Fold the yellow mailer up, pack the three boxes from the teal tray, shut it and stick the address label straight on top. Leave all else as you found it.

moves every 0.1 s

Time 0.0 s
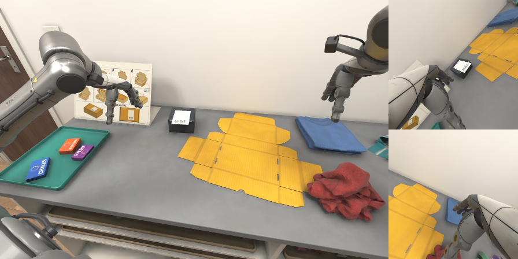C537 R591559351500600500547500588104t509490633i525612635m507613635r489613631e631535263 L443578374500600500453500412103t509510633i525388635m506387635r489387631e370575309 E528537

R500499498 L500499498
R500497498 L500496499
R501490499e499492501 L500490499e501490501
R501482499e500483501 L501481499e501481501
R500475498e499477501 L501474498e501475501
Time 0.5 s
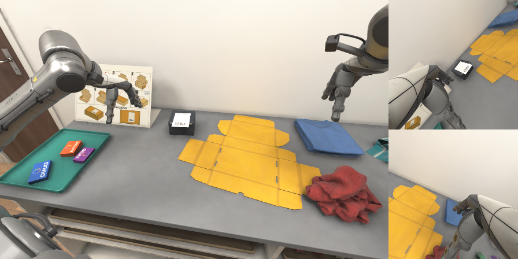C537 R591559351500600500547500588104t509490633i525612635m507613635r489613631e631536263 L443578374500600500453500412103t509510633i525388635m506387635r489387631e370576309 E528537

R500472497e499476501 L500471498e501473502
R501471498e498475501 L500471498e500473502
R501477499e499479501 L500477498e500477501
R501480499e499482502 L501480498e501480501
R500480499e500481502 L501480499e501480501
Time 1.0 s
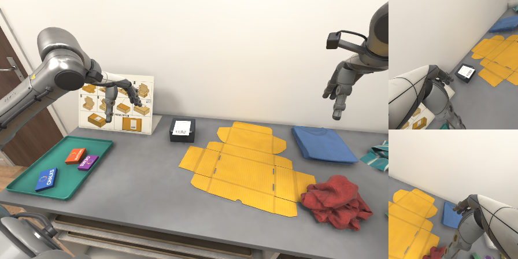C537 R591557351500600500547500588104t509490633i525612635m507613635r489613631e631535263 L443576374500600500453500412103t509510633i525388635m506387635r489387631e370575309 E528537

R500484498e500482501 L500483499e500482499
R500492498 L500491498
hold
hold
R501498499
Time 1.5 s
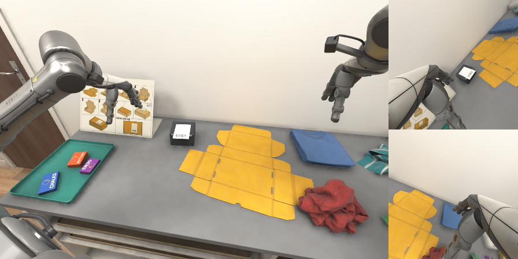C537 R591559351500600500547500588104t509490633i525612635m507613635r489613631e631535263 L443578374500600500453500412103t509510633i525388635m506387635r489387631e370575309 E528537

hold
hold
B492499503
B477498507
B462497512
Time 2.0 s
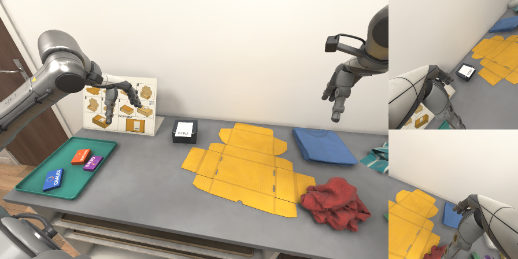C538 R591560350500600499547501588104t509490633i525612635m507613635r489613631e631534262 L442578373500600499453499412103t509510633i525388635m506387635r489387631e370575309 E528537

B451497515
B448496516
B452496514
B465497511
B481499506
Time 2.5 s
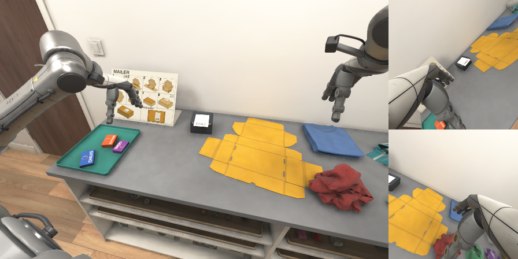C537 R592558352500600500547500588104t509490633i525612635m507613635r489613631e632535265 L444577375500600500453500412103t509510633i525388635m506387635r489387631e371575311 E528537

hold
hold
hold
hold
hold
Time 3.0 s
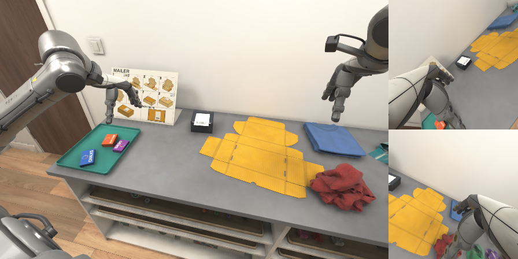C537 R591559351500600500547500588104t509490633i525612635m507613635r489613631e631534263 L443577374500600500453500412103t509510633i525388635m506387635r489387631e370575309 E528537

hold
hold
hold
hold
hold
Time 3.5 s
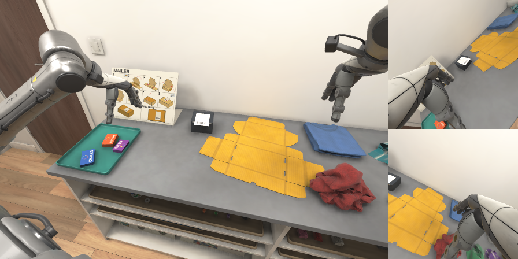C537 R591559351500600500547500588104t509490633i525612635m507613635r489613631e631534263 L443577374500600500453500412103t509510633i525388635m506387635r489387631e370575309 E528537

E496502
E477511
E450524
E428534
E427535
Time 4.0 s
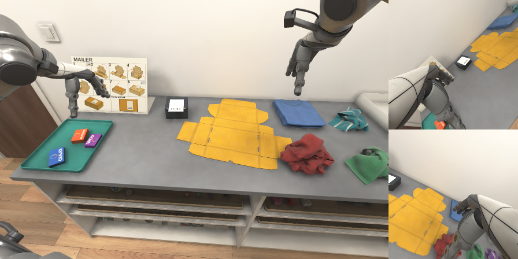C542 R571557365500600500533500594104t509490633i525612635m507613635r489613631e624533284 L421576364500600500467500406103t509510633i525388635m506387635r489387631e359573288 E519541

E448525
hold
hold
hold
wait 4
R501499499500500501500
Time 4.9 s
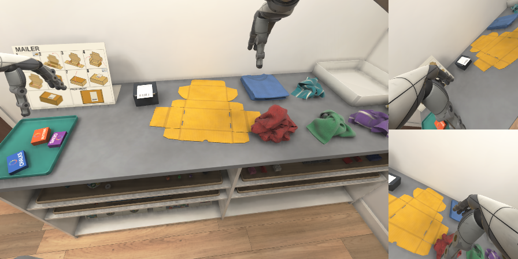C547 R544555376500600500515500599104t509490633i525612635m507613635r489613631e611531306 L397574348500600500485500401103t509510633i525388635m506387635r489387631e350571263 E509546

R502500498499501504500
R503500498499502508500
R504499497498503512500
R505498496497504516500
R504498495495504521500
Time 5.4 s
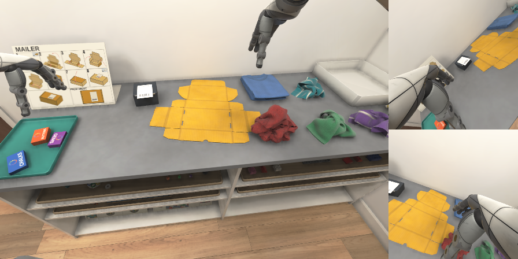C547 R545555375484599497519506598104t509490633i525612635m507613635r489613631e615535304 L397574348500600500485500401103t509510633i525388635m506387635r489387631e350571263 E509546

R501497493494505527500
R495495490492506532500e517525489
R487494485490506535500e516526489
R478491481486506537500e510527493
R469486477482505539500e506527496
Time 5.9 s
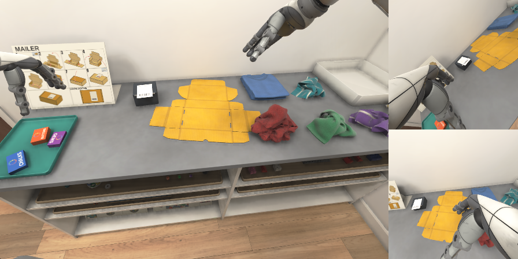C547 R537551369433573487518533593104t509490633i525612635m506613635r489613631e623547299 L397573349500600500485500401103t509510633i525388635m506387635r489387631e350571263 E509546

R463484475478504541500e503528497
R462479474473504542500e501528498
R464473473467504543500e498530499
R470470476460504544500e496534499
R478467483454504544500e496533498
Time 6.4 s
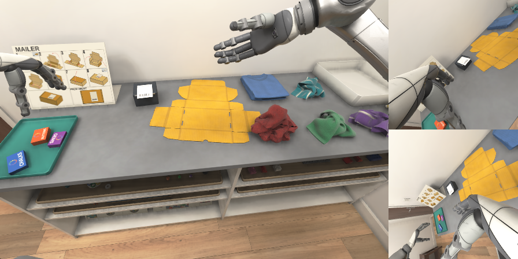C547 R517536356403497477483577562104t509490633i525612635m506613635r489613631e624561298 L397574349500600500485500401103t509510633i525388635m506387635r489387631e350571263 E509546

R488469492448503543500e495535497
R498473503442502542500e494536496
R505482514437500541500e493537495
R511495525432499540500e492538494
R514510535428497538500e491538493
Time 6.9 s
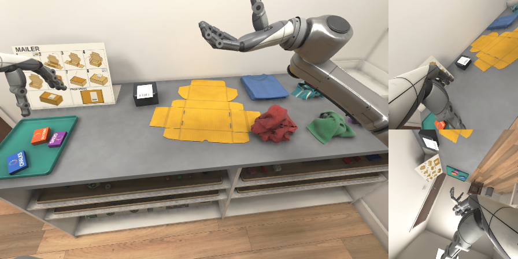C547 R518522363433431528425563478104t509490633i525612635m506613635r489613631e622577295 L397574349500600500485500401103t509510633i525388635m506387635r489387631e350571263 E509546

R515527543424497537500e490537492
R512545549420498536500e489535492
R508560548421501532500e489529494
R504564542430506525500
R504558533441511517500
